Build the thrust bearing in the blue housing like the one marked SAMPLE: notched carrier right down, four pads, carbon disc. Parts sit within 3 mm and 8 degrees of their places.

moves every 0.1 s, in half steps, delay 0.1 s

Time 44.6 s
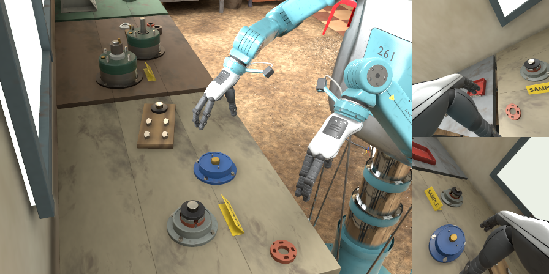C535 R513654485500600500419500442096t515491624i521602625m504603625e562613566 L558634403500600501556499583096t515512623i521394624m504394625e629629409

R560528370t500512500i500487500m500488500 L521500363497462500500
R561530372t500503500i500499500m500499500 L518500378498466501500
R561532372t500510501i500495501m500497500 L514500412498474501500
R561532372t500504500i500498500 L509500444500484500500
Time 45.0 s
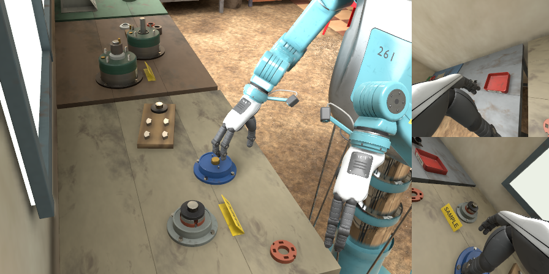C535 R525660458500600500419500442077t515502625i521593626m504595625e564629541 L561634378500600500535500594096t515512623i521394624m504394625e630627401

R560530373m500495500 L503500475499492498500
R560530373i500498499m500496500e523518387
R560532373t500507500i500497500e493500395 L500500500
R559532376t501518499i500490500m500494499e482490397
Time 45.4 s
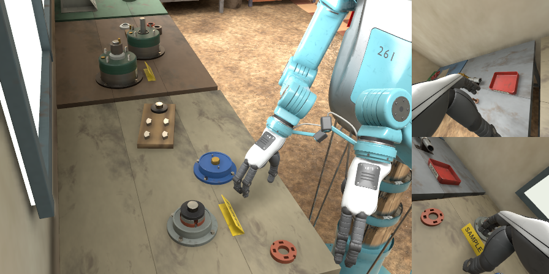C535 R537666431500600501419500442067t515506624i521588625m504589625e567633517 L562634374500600500531500595096t515512623i521394624m504394625e630627400

R554532382t500499500i500499500m500499500e499488399
R550530393499498498500i500503500
R539530420i500505500
R525530452e508490458
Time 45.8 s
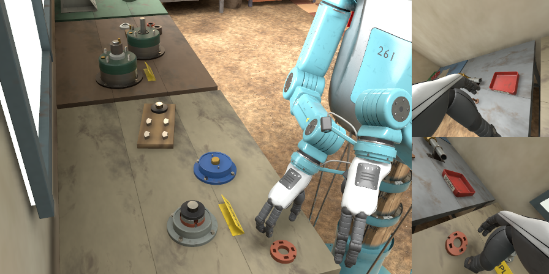C535 R547672409500600501419500441066t515507624i521588626m504588625e569630497 L562634374500600500531500595096t515512623i521394624m504394625e630627400

R509530480e492494483
R501526494e488496497
R498522501e493498503
R498514501
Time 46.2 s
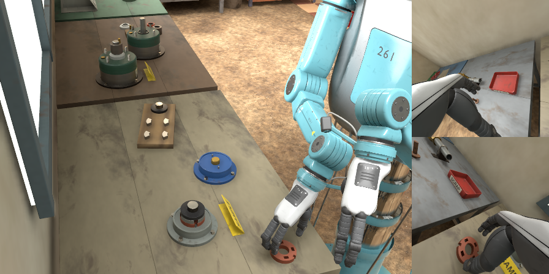C535 R548678407500600500419500441067t515506624i521588626m504588625e567629495 L562634374500600500531500595096t515512623i521394624m504394625e630627400

hold
hold
hold
R501512502
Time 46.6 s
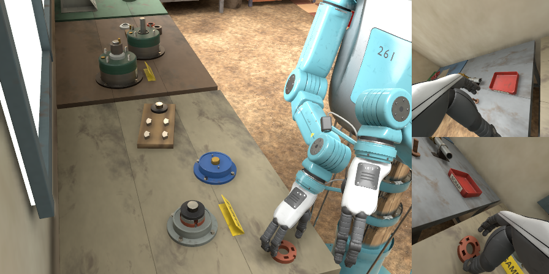C535 R548678407500600500419500441067t515506624i521588626m504588625e567629495 L562634374500600500531500595096t515512623i521394624m504394625e630627400

R501522502
R501528502
R500528500
R500524500
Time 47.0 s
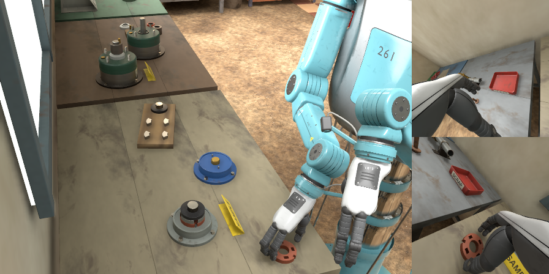C535 R548684407500600500419500441067t515506624i521588626m504588625e568629495 L562634374500600500531500595096t515512623i521394624m504394625e630627400

R500516500
R500508500
hold
hold
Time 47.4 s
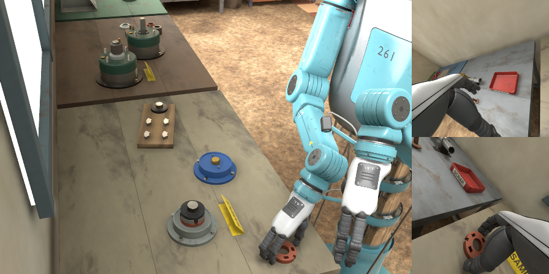C535 R548686407500600500419500441067t515506624i521588626m504588625e569629495 L562634374500600500531500595096t515512623i521394624m504394625e630627400

Rt500503500i500498500m500497500
Rt500506500i500496500m500495500
Ri500496500
Rt500505500i500496500m500495500
Rt500499500i500496500m500495500
Ri500496500m500495500
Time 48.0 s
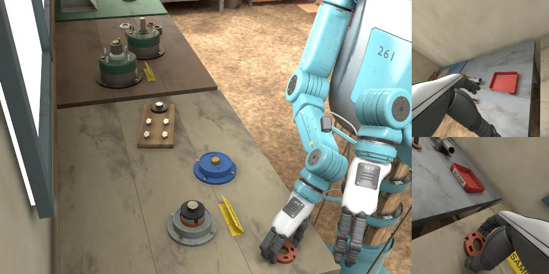C535 R548686407500600500419500441057t515511624i521584626m504582625e569629495 L562634374500600500531500595096t515512623i521394624m504394625e630627400

Ri500495500m500500501
Ri500495500m500501500
Ri500495500
Rt500504500i500499500m500498500
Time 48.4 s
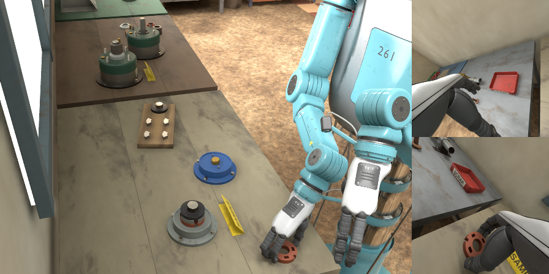C535 R548686407500600500419500441057t515509624i521580626m504581625e569629495 L562634374500600500531500595096t515512623i521394624m504394625e630627400

Rt500509500i500497500m500496500
Rt500511499i500495499
hold
Rt501510499i500493499m500496499
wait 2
R500490500500500500500
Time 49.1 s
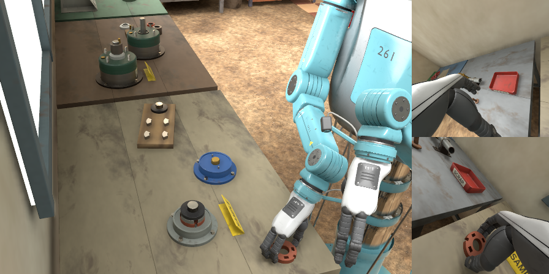C535 R548686407500600500419500441054t515511624i521580625m504580625e569629495 L562634374500600500531500595096t515512623i521394624m504394625e630627400

R500472503
R491444515500504500500
R481422533500510500500
R466414563500516500500e473506547
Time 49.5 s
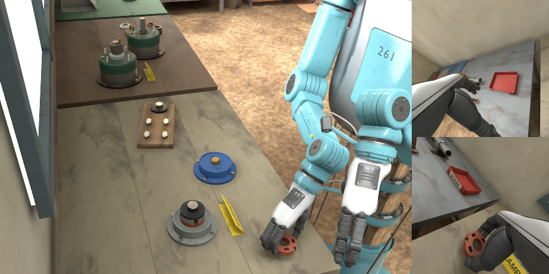C535 R546676410500600500418500443054t515511624i521580625m504580625e567630498 L562634374500600500531500595096t515512623i521394624m504394625e630627400

R452420590500522500500e469506563
R438444608500526500500
R434468616502528499500
R434486619502530499500
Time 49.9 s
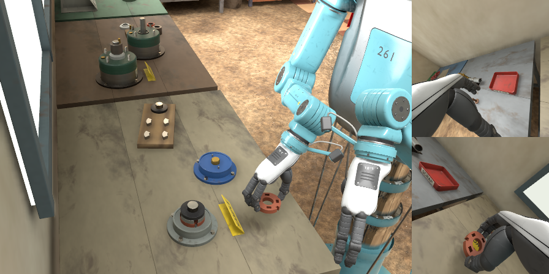C535 R535664431500600499409500458054t516511624i521580625m504580625e562631514 L562634374500600500531500595096t515512623i521394624m504394625e630627400

R434494622501530502500e488494591
R434500622501530502500e488488594
R432500621501530502500e490484590
R436500618500530500500e493480585
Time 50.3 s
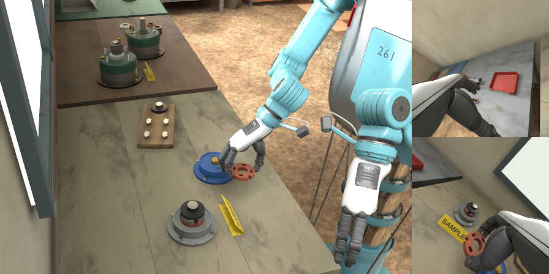C535 R522663456500600500402500478054t515511624i521580625m504580625e561629533 L562634374500600500531500595096t515512623i521394624m504394625e630627400

R437500614502528499500
R447504596503524500500
R457512575501518502500
R475526546501512502500
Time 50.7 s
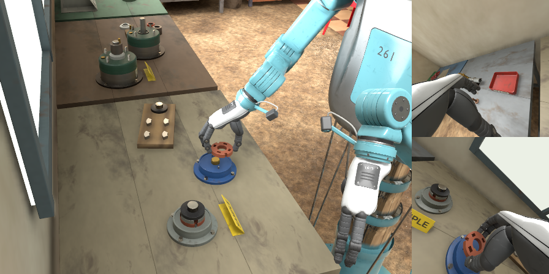C535 R511664477500600500400500495054t516511624i521580625m504580625e561625547 L562634374500600500531500595096t515512623i521394624m504394625e630627400

R489538522
R497538505500502500500
R500528500
hold
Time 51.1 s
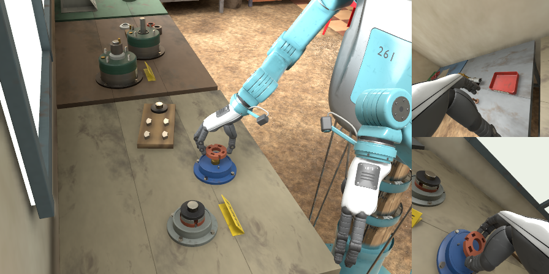C535 R509671480500600500400500498054t516511624i521580625m504580625e563625548 L562634374500600500531500595096t515512623i521394624m504394625e630627400

hold
R500500500
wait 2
R502506499500498500500
R500516497
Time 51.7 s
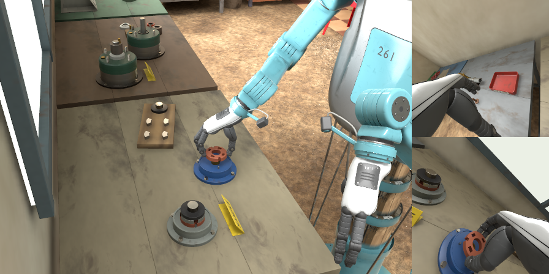C535 R510673480500600500400500498054t516511624i521580625m504580625e563625548 L562634374500600500531500595096t515512623i521394624m504394625e630627400

R499518498
R500516500
R500514500
R500514500
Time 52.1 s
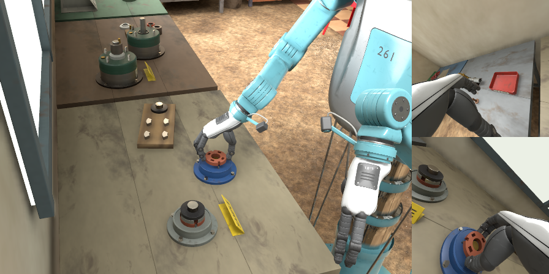C535 R509676480500600500400500497054t515511624i521580625m504580625e564626548 L562634374500600500531500595096t515512623i521394624m504394625e630627400

R500510500
R502506499
hold
hold
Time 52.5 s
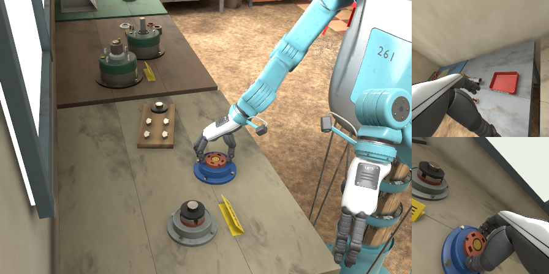C535 R509678479500600500400500497054t515511624i521580625m504580625e565626547 L562634374500600500531500595096t515512623i521394624m504394625e630627400

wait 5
R502500499t500505500i500496500m500498500
R502502499t501500500i500499500m500499500
R502500499t500499500i500501500m500501500e494496502
R500496500t500498500i500502500m500502500
R500486500t500498500i500502500m500502500
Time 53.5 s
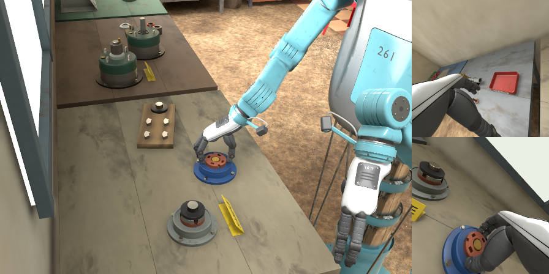C535 R510678479500600500400500497057t515509624i521582625m504581625e564626548 L562634374500600500531500595096t515512623i521394624m504394625e630627400

R498476501t500503500i500499500m500499500
R492464506t500508500i500495500m500497500
R480458513t501512500i499493500m500496500
R457468527t500502500i500498500m500498500
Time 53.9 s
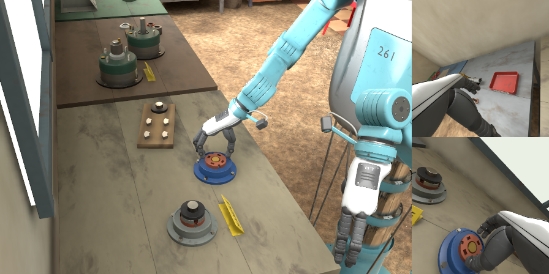C535 R508671480500600500400500497048t515516624i521578625m504579625e562624549 L562634374500600500531500595096t515512623i521394624m504394625e630627400

R433482541501500502500t500503500i500495500m500494500
R411494556500500503500t500507500i500491500m500489500
R400498564500500503500t500511500i500488500m500488500e464462532
R396500568501500504500t500511500i500495500m500495500e463462527
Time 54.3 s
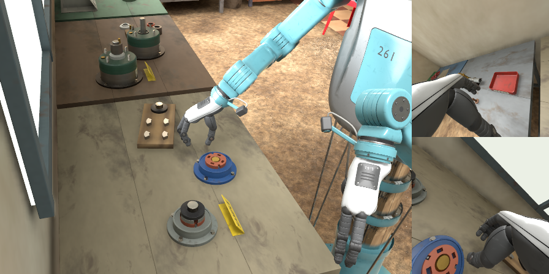C535 R491669491499600500400499497031t516523624i521569626m504569625e555618555 L562634374500600500531500595096t515512623i521394624m504394625e630627400

R394500566t500503500i500495500m500495500e465466517
R396500565498502504500t500503500e466470509
R397500564498502504500t500502499i500496499m500498499
R408502558t500501500i500499500m500499500
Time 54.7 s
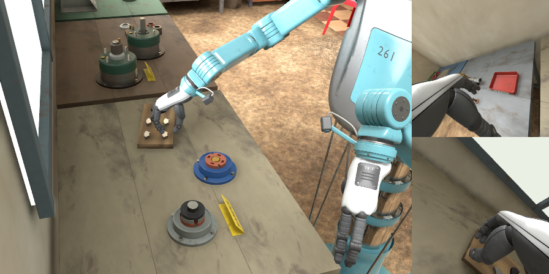C535 R470669505497600500400497498021t516528624i521564625m504565625e548611557 L562634374500600500531500595096t515512623i521394624m504394625e630627400

R422508550501500504500t500502500i500498500m500499500
R449520533t500505499i500496499m500497500
R474530518t499500500i500501500m501500500
R489528506i500502500m500501500
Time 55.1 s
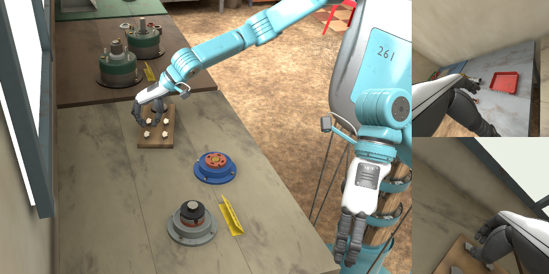C535 R458673513495600500400495498016t515532624i521562625m504563625e544610554 L562634374500600500531500595096t515512623i521394624m504394625e630627400

R497520502
R500510500
hold
R502500499
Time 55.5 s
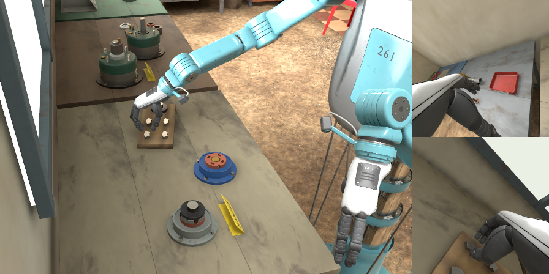C535 R458675513495600500400495498020t515529624i521564625m504565625e544611553 L562634374500600500531500595096t515512623i521394624m504394625e630627400

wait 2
R499510498
R498518497500498500500
R498524497
R498522501
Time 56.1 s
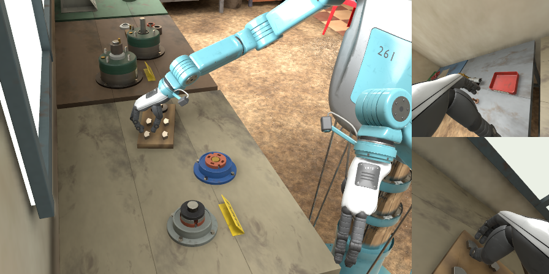C535 R457678513495600500400495497020t515529624i521564625m504565625e544612551 L562634374500600500531500595096t515512623i521394624m504394625e630627400

R500518500
R500514500
hold
hold
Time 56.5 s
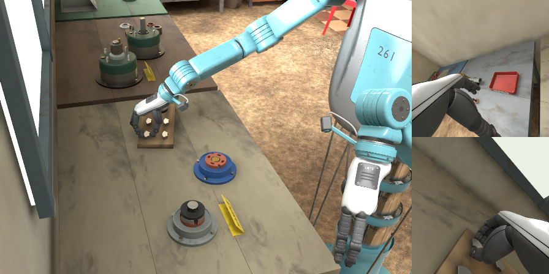C535 R457681513495600500400495497020t515529624i521564625m504565625e544613550 L562634374500600500531500595096t515512623i521394624m504394625e630627400

Rt501500500
Rt501505500i500496500m500495500
hold
Ri500496500m500495500
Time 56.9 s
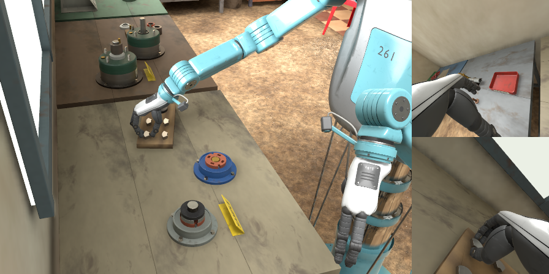C535 R457681513495600500400495497015t515532624i521562625m504561625e544613550 L562634374500600500531500595096t515512623i521394624m504394625e630627400

Rt500504500i500501500m500500499
Rt500504500i500501500m500501500
Rt500503499i500497499m500498499
Rt501504498i500495499m500496499
